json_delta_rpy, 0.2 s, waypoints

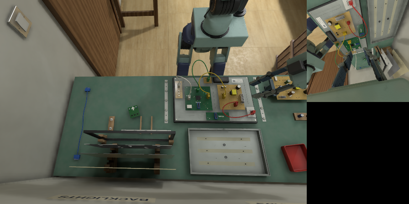R 436 97 279, -1 -50 -87, 100 -3 1, 44. Base. Camera 725 -276 880, -36 -6 -93, -2 100 -5

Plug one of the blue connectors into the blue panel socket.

{"arm": {"position": {"x": -1.2, "y": -7.7, "z": -1.0}, "rotation": {"roll": -0.3, "pitch": 0.4, "yaw": -0.5}}, "base": {"forward": 0.1, "left": 0.6, "turn_left": 0.0}}
